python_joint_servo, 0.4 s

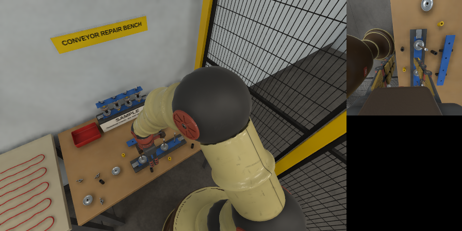R joints -26 -1 35 114 -1 31 -78, 403 179 156, 1 -1 -100, 97 26 0, 60. Torso joints 273. Base. Camera 46 171 937, 59 -19 -78, -30 -95 0
arm.servo_j([-0.452, -0.010, 0.618, 1.988, -0.020, 0.541, -1.366])
arm.gripper.move(0.060)
torso.move(0.273)
base.move(0.000, 0.000, 0.000)

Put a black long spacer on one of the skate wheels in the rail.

arm.servo_j([-0.471, 0.080, 0.694, 1.961, 0.004, 0.406, -1.369])
